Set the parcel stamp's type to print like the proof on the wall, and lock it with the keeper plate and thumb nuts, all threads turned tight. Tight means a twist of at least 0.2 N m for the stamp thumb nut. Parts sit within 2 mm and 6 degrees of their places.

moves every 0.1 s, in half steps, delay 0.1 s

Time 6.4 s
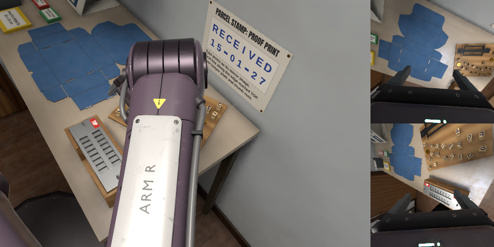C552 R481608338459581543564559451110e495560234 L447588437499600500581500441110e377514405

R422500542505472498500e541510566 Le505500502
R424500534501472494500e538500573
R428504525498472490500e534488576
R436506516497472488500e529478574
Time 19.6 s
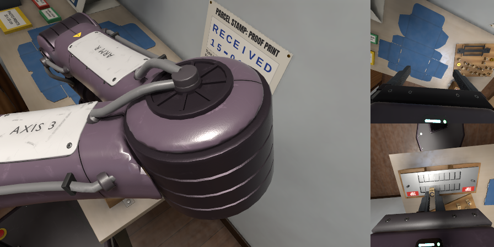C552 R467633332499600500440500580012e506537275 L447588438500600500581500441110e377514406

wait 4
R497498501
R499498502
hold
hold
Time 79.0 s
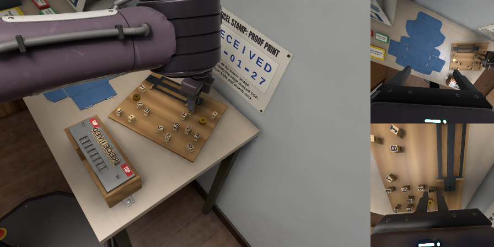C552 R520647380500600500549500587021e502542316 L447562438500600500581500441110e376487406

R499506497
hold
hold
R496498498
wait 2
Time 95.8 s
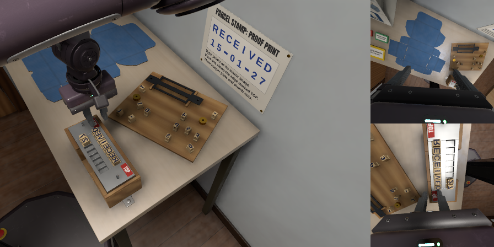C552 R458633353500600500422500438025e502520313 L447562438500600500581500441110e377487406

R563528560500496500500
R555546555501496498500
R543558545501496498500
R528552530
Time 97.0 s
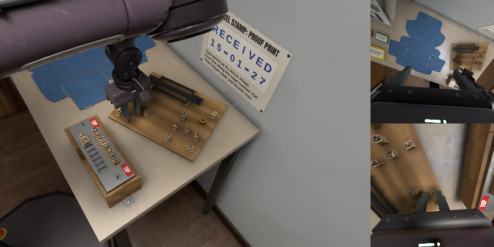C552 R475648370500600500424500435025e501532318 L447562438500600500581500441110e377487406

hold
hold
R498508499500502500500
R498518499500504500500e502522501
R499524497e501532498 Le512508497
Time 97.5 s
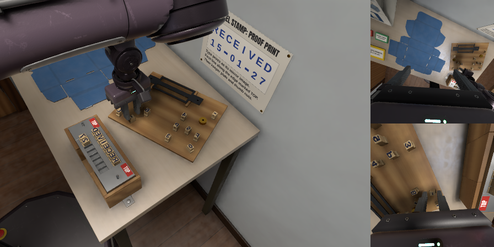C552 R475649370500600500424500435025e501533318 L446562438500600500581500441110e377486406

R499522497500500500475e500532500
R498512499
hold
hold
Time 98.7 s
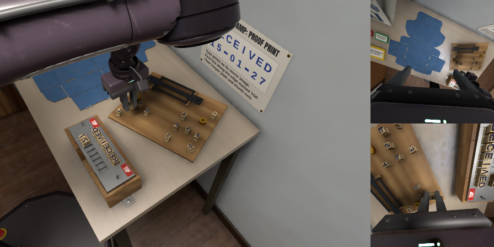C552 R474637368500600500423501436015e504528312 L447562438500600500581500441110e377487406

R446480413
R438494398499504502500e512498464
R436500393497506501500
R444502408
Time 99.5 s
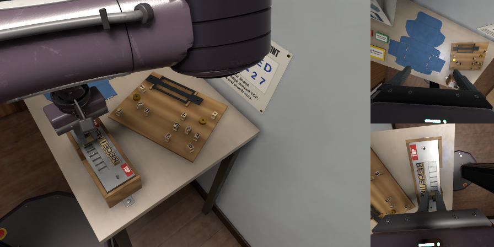C552 R454631336500600501420500440015e508527300 L447562438500600500581500442110e377487406

R497510497
R498508499
R497504501
hold
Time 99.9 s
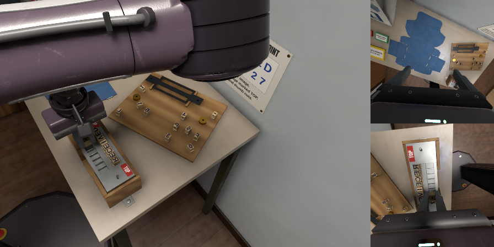C552 R454633334500600500420500440015e508528300 L447562438499600500581500441110e377487406

R498500499
hold
hold
R498508499
R497518501
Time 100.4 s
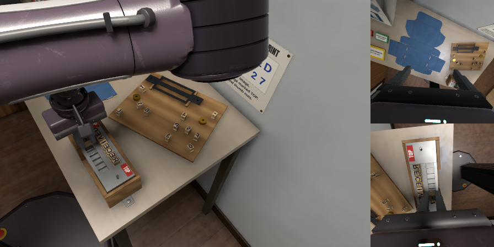C552 R454633335500600500420500440015e508529300 L447562438500600500581500441110e377487406

R497520501
R498518499
R496514498
R498512499
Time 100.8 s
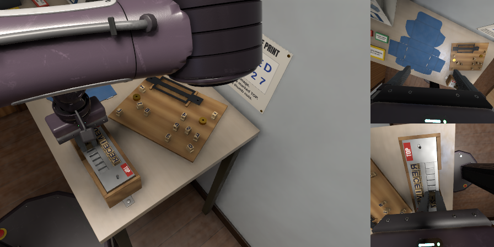C552 R453638335500600500420500440015e508532302 L447562438500600500581500441110e377487406

hold
hold
hold
R496498498500500500510
hold
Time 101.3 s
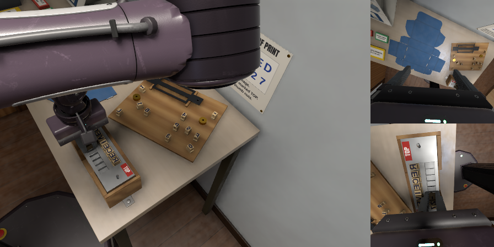C552 R453639335500600500420500440015e508533302 L447562438500600500581500441110e377487406

R498500499
hold
R498490499
R498474499
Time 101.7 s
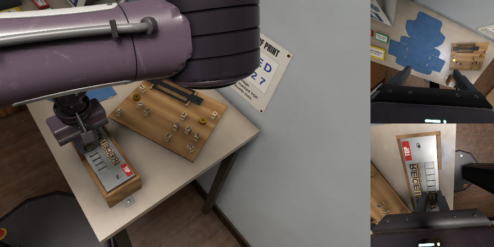C552 R453639335500600500420500440025e508533302 L447562438500600500581500441110e377487406

R503468508500502500500e500474496
R512476523500504500500e497476503
R525488548500508500500
R539494574500512500500
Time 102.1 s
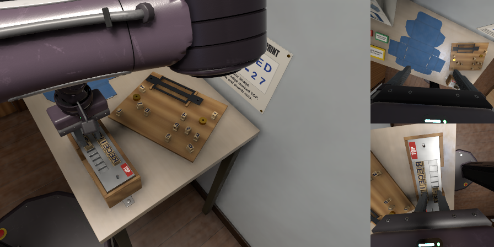C552 R455634337500600500419500441025e508528302 L447562438500600500581500441110e377487406

R552498595500514500500
R558498606500514500500
R558508611501516498500
R558526611501516498500e474516563
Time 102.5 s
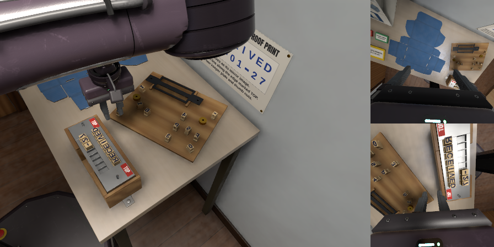C552 R467634360500600500413500450025e506528307 L447562438499600500581500441110e377487406

R552544600500514500500e472526564
R542558579500512500500
R529554552501510498500
R517534527
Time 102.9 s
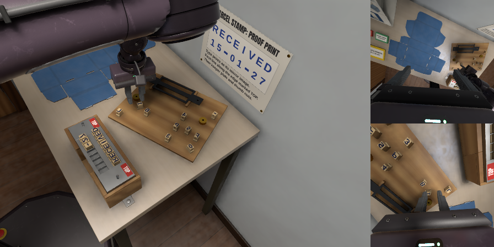C552 R478644381499600499408499460025e500534320 L447563438500600500581500441110e377487406

R507516510
R500508500503500499500
R498506499
hold
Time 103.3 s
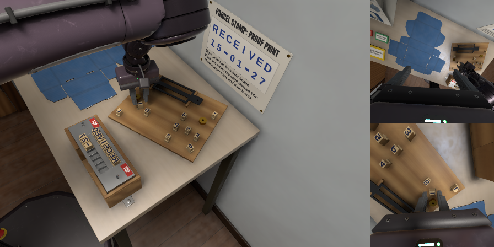C552 R480648383500600500408500461025e498537324 L446562438500600500581500441110e377487406

hold
hold
hold
hold
R499508497500502500500
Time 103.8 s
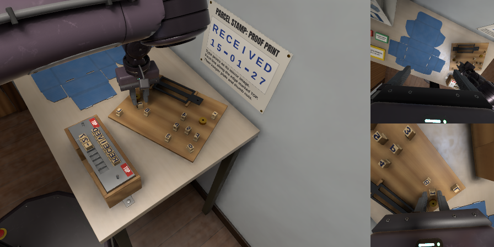C552 R480648383500600500408500461025e498537324 L447562438500600500581500441110e377487406

R499518497
R497524497
R499522497
R498512499
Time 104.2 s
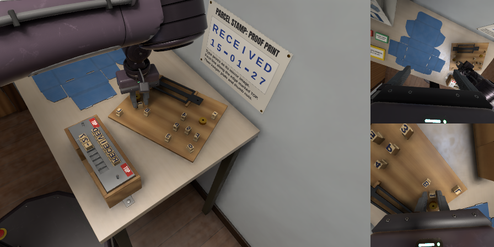C552 R480651383500600500408500462025e498540324 L447562438500600500581500441110e377487406

hold
hold
R499498497500500500475
hold
hold
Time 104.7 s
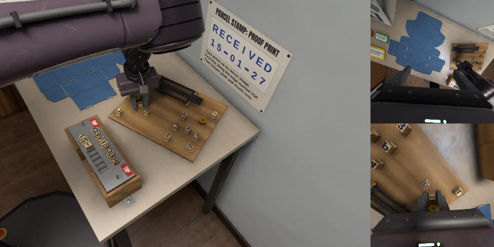C552 R479654383500600500408500462025e497541325 L446562438500600500581500441110e377487406

hold
hold
hold
R499496497
R499482497
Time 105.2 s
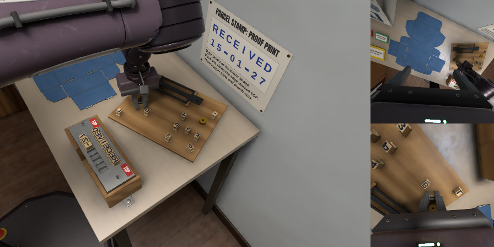C552 R479654383500600500408500462015e497541325 L447562438500600500581500441110e377487406

R499464497
R498436499
R497416497
R492418483500498500500
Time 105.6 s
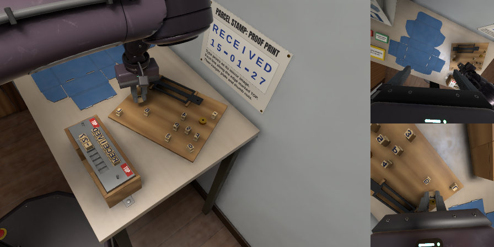C552 R479646383500600500408500462015e499536323 L447562438500600500581500441110e377487406

R484434467500496500500
R474460445500492500500
R467480426500490500500
R460494412497488501500e519488458
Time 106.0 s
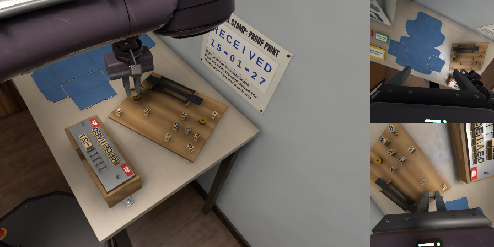C552 R475631374500600501409501458015e503528315 L446562438500600500581500441110e377487406

R455498404497486501500e517490457
R453500403500486500500
R455500404500488500500
R455500404500486500500
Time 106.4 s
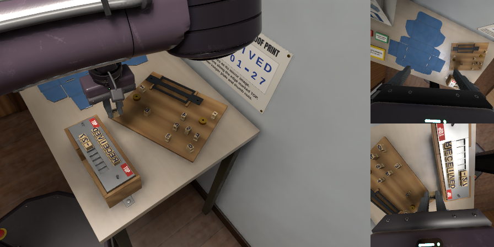C552 R466631353500600501414501449015e507526305 L447562438500600500581500441110e377487406

R456500406498486499500
R463502420497490501500
R471500441499492502500e504498480
R481500463500494500500e501498492
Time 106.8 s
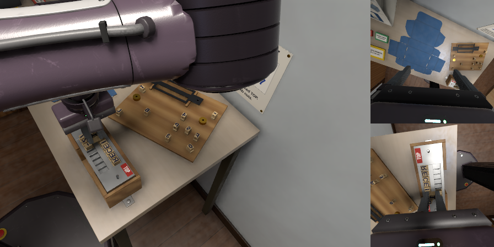C552 R457631335500600500419500441015e509528296 L447562438500600500581500441110e377487406

R490500483
R494506493
R496508498
R498508499
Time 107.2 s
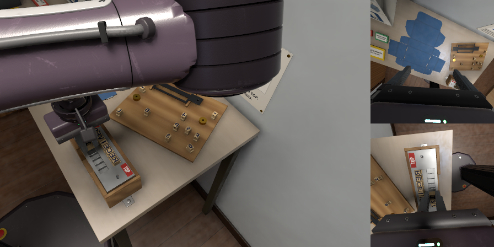C552 R456632331500600500420500440015e509528295 L447562438500600500581500441110e377487406

R500504500
R498502499
hold
hold
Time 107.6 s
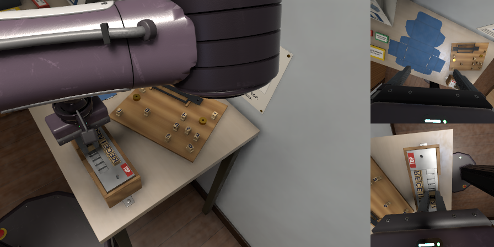C552 R456633331500600500420500440015e510529295 L447562438500600500581500441110e377487406

hold
R497508501
R497518501
R498520499
R498516499
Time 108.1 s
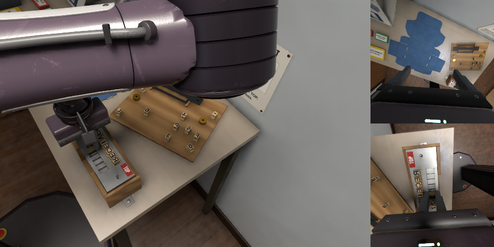C552 R456635332500600500420500440015e509530296 L447562438500600500581500441110e377487406

R498514499
R496512498e502518501
R498508499e502516496
hold
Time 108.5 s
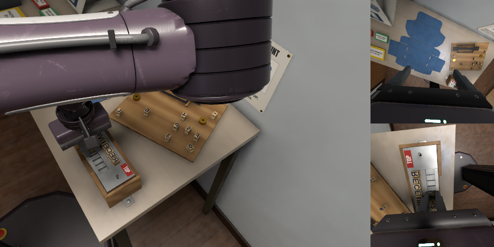C552 R456639332500600500420500440015e510533297 L447562438500600500581500441110e377487406

hold
R498500499500500500510
hold
hold
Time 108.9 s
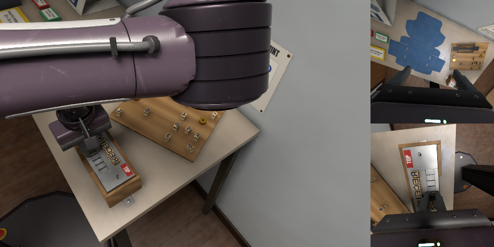C552 R456639332500600500420500440015e510534296 L447562438500600500581500441110e377487406

hold
hold
hold
R498488499
R498472499
